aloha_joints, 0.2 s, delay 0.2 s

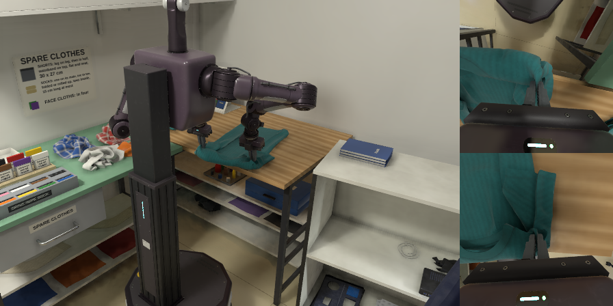R joints 78 43 -111 117 -60 -33 149, 388 -135 850, 23 4 -97, 17 -99 0, 4. L joints -23 18 -19 127 -13 -89 49, 340 149 850, 22 4 -97, -17 99 0, 4. Torso joints 789. Base. Camera -953 -1073 1661, 70 57 -43, 63 -77 2
[-0.396, 0.307, -0.333, 2.217, -0.235, -1.548, 0.847, 0.04, 1.366, 0.745, -1.946, 2.040, -1.041, -0.569, 2.594, 0.04, 0.789, 0.000, 0.000, 0.000]

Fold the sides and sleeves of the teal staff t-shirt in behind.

[-0.354, 0.242, -0.294, 2.145, -0.246, -1.553, 0.787, 0.31, 1.369, 0.705, -1.952, 1.948, -1.015, -0.506, 2.552, 0.31, 0.790, 0.000, 0.000, 0.000]
